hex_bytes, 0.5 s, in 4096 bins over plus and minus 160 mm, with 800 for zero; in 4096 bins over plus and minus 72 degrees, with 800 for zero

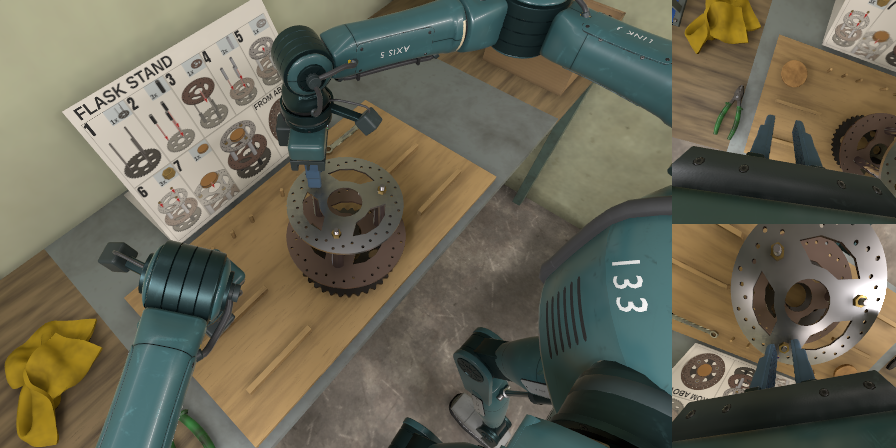R -51 528 425, 0 100 0, -5 0 -100, 21. L -196 520 191, -29 93 21, 61 1 79, 26. Base. Camera 724, -3 85 53, 100 3 0

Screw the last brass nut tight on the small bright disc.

8018008007FC7FBA7EFFF800800800800800800C37800800800
